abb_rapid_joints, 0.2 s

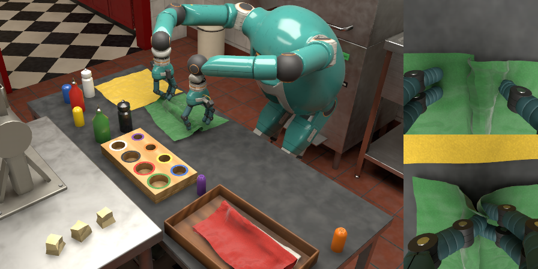R joints 122 46 -80 74 -81 91 51, 599 -84 49, 0 0 -100, -100 -6 0, 0, tips 0 8 139, 12 17 146, -12 14 145. L joints 125 54 -90 85 -76 82 56, 576 117 28, 0 -1 -100, 100 1 0, 59, tips 0 39 146, 12 -37 146, -12 -38 147. Torso joints 363. Base. Camera 1320 1210 902, -47 -67 -57, -82 57 0
T_ROB_R: MoveAbsJ [121.7,45.8,-79.8,73.5,-80.6,90.5,50.8], vmax, fine, tool0;
T_ROB_R: g_MoveTo 0.0;
T_ROB_R: Set_thumb [0.0,7.6,139.3];
T_ROB_R: Set_index [11.5,16.8,146.1];
T_ROB_R: Set_middle [-11.5,14.3,144.9];
T_ROB_L: MoveAbsJ [124.6,53.7,-89.7,84.5,-76.1,82.2,56.4], vmax, fine, tool0;
T_ROB_L: g_MoveTo 59.2;
T_ROB_L: Set_thumb [0.0,38.7,145.5];
T_ROB_L: Set_index [11.5,-37.2,146.4];
T_ROB_L: Set_middle [-11.5,-38.1,146.8];
Set_torso [363.0];
Set_base [0.0,0.0,0.0];

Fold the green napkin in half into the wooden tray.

T_ROB_R: Set_thumb [0.0,23.4,127.9];
T_ROB_R: Set_index [11.5,-4.1,136.8];
T_ROB_R: Set_middle [-11.5,-3.3,137.4];
T_ROB_L: MoveAbsJ [123.9,53.6,-89.9,84.7,-76.6,81.5,56.6], vmax, fine, tool0;
T_ROB_L: g_MoveTo 58.9;
T_ROB_L: Set_thumb [0.0,37.9,145.5];
T_ROB_L: Set_index [11.5,-37.6,145.7];
T_ROB_L: Set_middle [-11.5,-38.2,146.7];
Set_base [0.0,0.2,0.0];
